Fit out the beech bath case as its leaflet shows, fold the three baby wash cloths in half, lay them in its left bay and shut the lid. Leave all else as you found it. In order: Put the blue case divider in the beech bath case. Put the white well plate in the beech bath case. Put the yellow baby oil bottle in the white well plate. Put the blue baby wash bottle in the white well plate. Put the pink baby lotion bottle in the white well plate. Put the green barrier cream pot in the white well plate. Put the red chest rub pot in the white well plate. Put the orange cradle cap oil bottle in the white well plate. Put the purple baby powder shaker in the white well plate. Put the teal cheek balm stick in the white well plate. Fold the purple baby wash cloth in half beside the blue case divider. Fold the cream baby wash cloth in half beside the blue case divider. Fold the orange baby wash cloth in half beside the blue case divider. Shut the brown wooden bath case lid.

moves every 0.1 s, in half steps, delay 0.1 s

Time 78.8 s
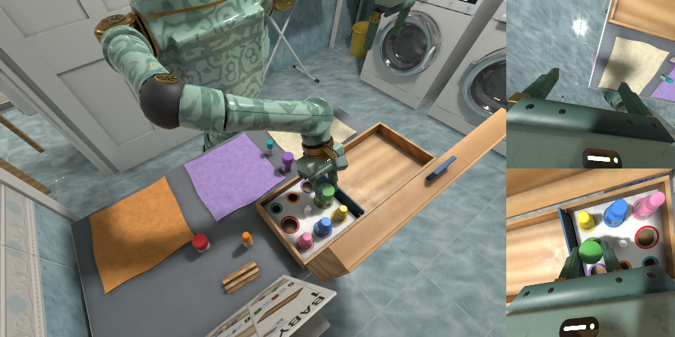C554 R536637325523591466417500444038e456563334 L584590424499600500417499444110e566512489

R496506501
R496508501
R498510500
R500510500
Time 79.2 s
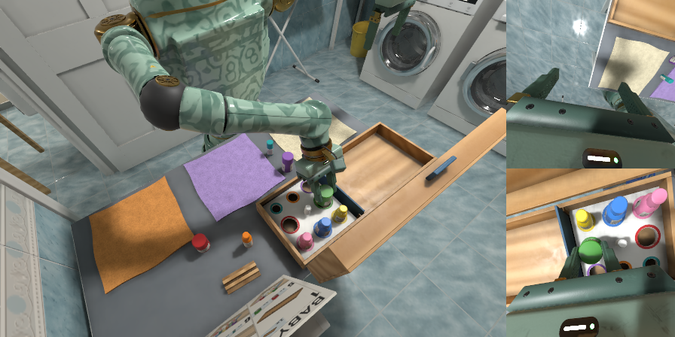C554 R536639325523591466417500444038e455563334 L584590424499600500417499444110e566512489

R500510500
R500510502
R498510502
R498510500
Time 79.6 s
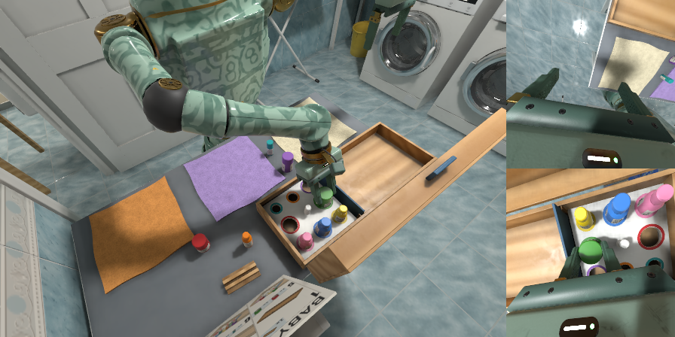C554 R536642325523591466417500444038e456565334 L584590424499600500417499444110e566512489

R498510500
R500510500
R500510500
R500510500
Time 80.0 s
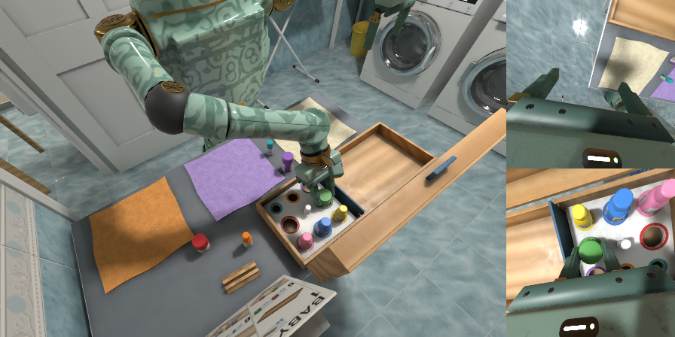C554 R536644325523591466417500444038e456567334 L584590424499600500417499444110e566512489

R500510502
R498508502
R500498500
hold
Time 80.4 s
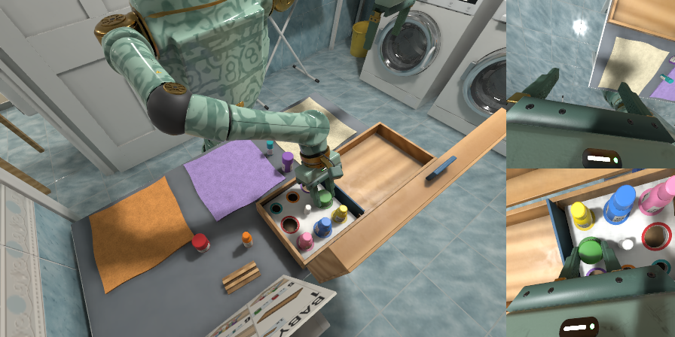C554 R536645325523591466417500444038e456568335 L584590424499600500417499444110e566512489

hold
hold
hold
hold
R498500500500500500510
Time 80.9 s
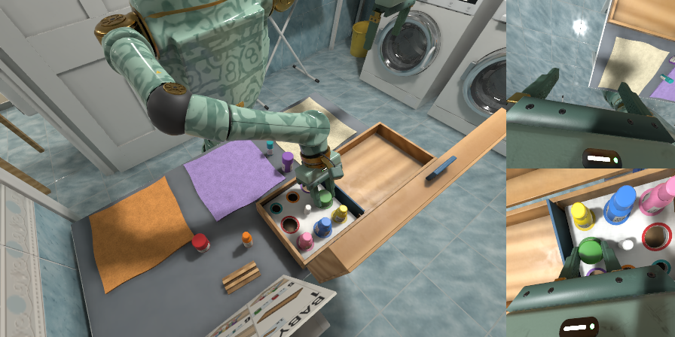C554 R536645325523591466417500444038e456568335 L584590424499600500417499444110e566512489

R498500500500500500507
hold
hold
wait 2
R499484504
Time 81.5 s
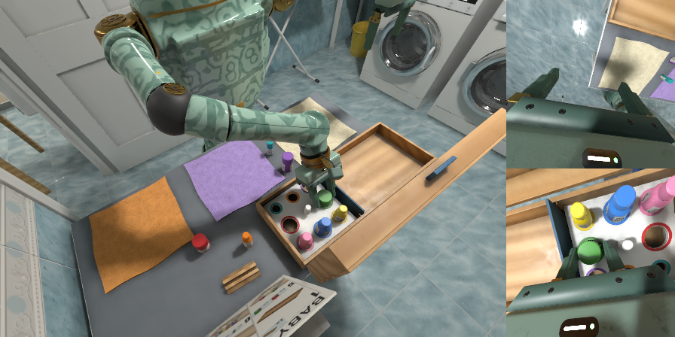C554 R536645325523591466417500444045e456568335 L584590424499600500417499444110e566512489

R495468505
R491450507
R485442506
R461448497500502500500
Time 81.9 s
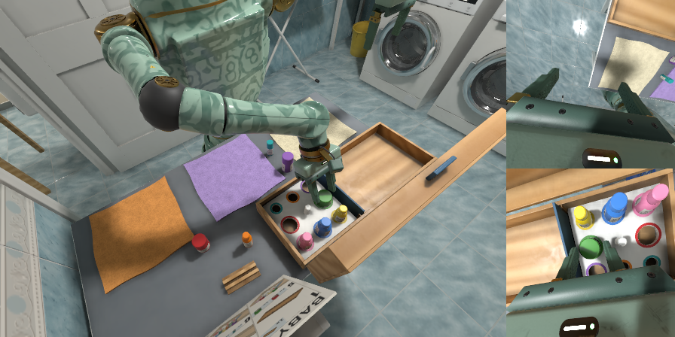C554 R534636326523591466417500444045e454561333 L584590424499600500417499444110e566512489

R433460485500504500503
R414478475500506500500
R403492470500506502500
R399500467500506502500
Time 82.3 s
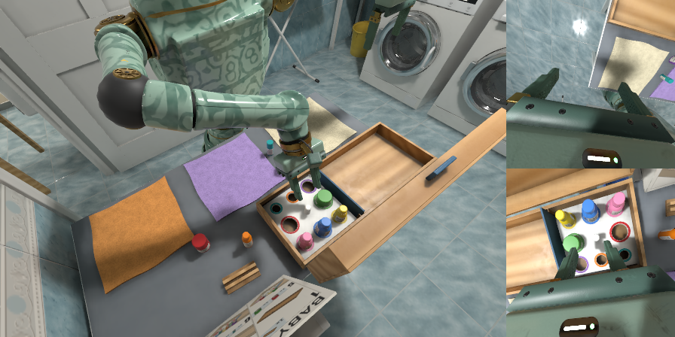C554 R521631323522591465416500446048e444556328 L584590424499600500417499444110e566512489

R399502467500506500503
R399502467500506500500
R397502467500506502500
R397500465500508502500
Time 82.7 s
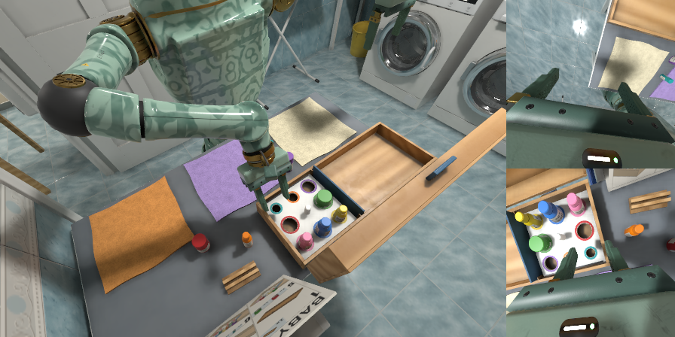C554 R497631315521591464413500450051e420553322 L584590424499600500417499444110e566512489

R397502467500508502504
R399500467500506502500
R399502467500506502500
R399500467500506500500
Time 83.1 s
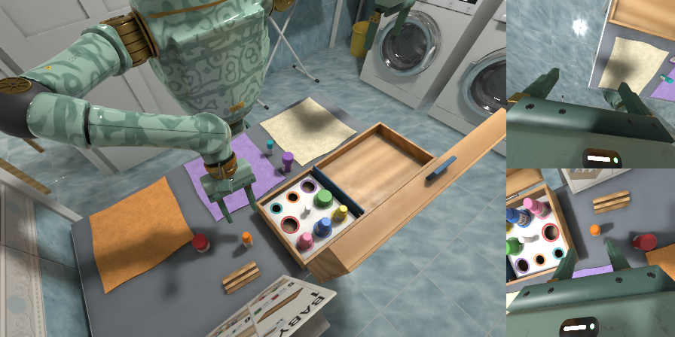C554 R479631309519591464411500454055e404552322 L584590424499600500417499444110e566512489

R399502467500506500503
R403510466500508502500
R411520467500508502500
R438534476
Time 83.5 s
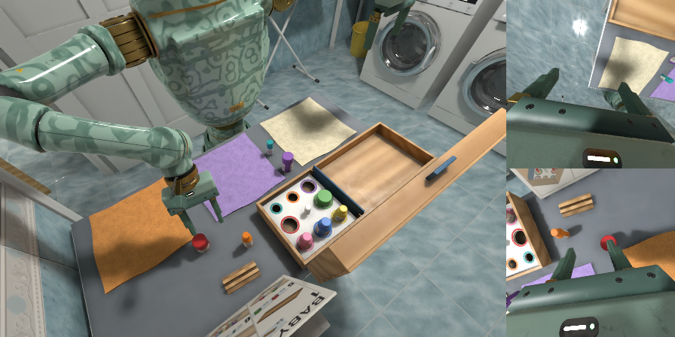C554 R456633302517591463409500458058e380556328 L584590424499600500417499444110e566512490

R468544484500502500497
R491552489
R501552492
R503544494
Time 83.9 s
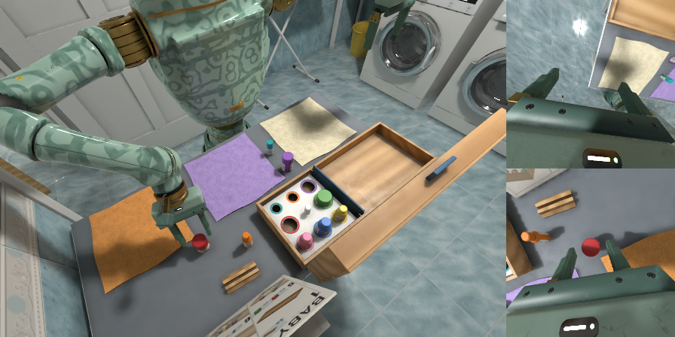C554 R452642299517591463409500459055e378559329 L584590424499600500417499444110e566512489

R501530496
R502514498
hold
hold
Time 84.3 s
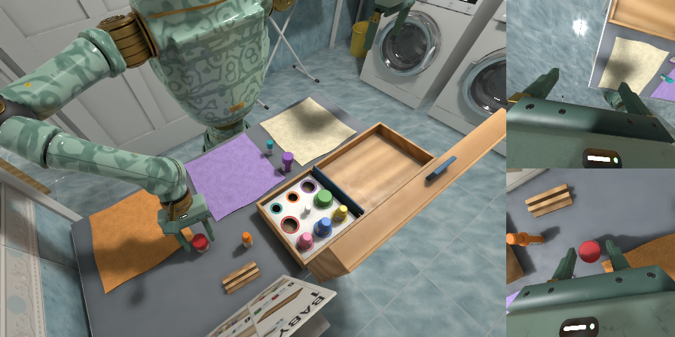C554 R453648298517591463409500459055e381562328 L584590424499600500417499444110e566512489

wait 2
R498500502500500500460
R498500502500500500460
R500500500500500500460
R500500500500500500490
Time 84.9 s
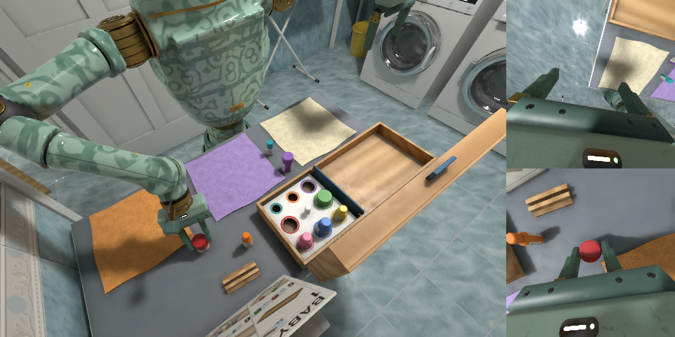C554 R453648299517591463409500459036e380562328 L584590424499600500417499444110e566512489

R500500500500500500490
R500500500500500500490
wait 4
R500486500
R500470500
R502452500
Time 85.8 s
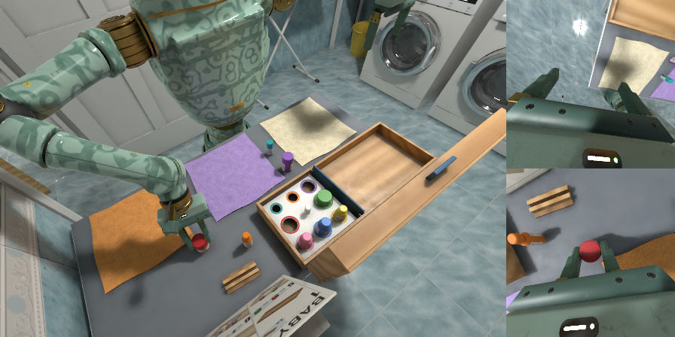C554 R453646298517591463409500459035e380562328 L584590424499600500417499444110e566512489

R502442500
R506436501
R514438502
R538446509500496500500
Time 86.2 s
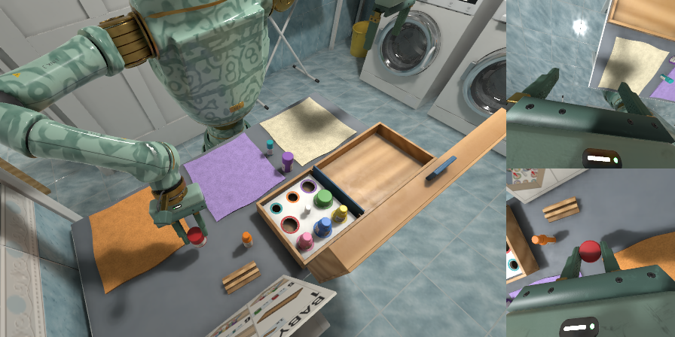C554 R454634298517591463409500459035e378558329 L584590424499600500417499444110e566512489

R562460514500494500500
R581478520500492500500
R594492522500490500500
R596498524500490500500
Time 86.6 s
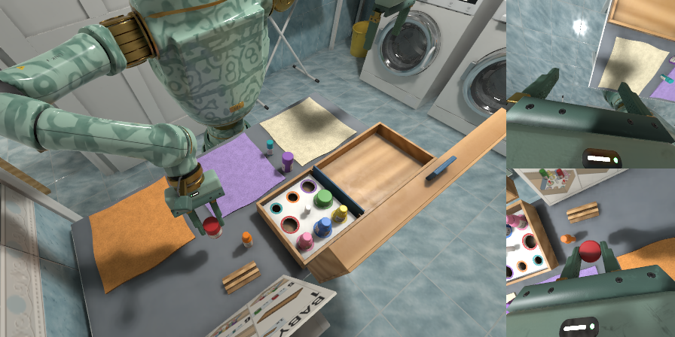C554 R467627301518591464411500455035e387553326 L584590424499600500417499444110e566512489

R596498524500492500500
R596498524500492498500
R596500524500490498500
R596500522500490498500
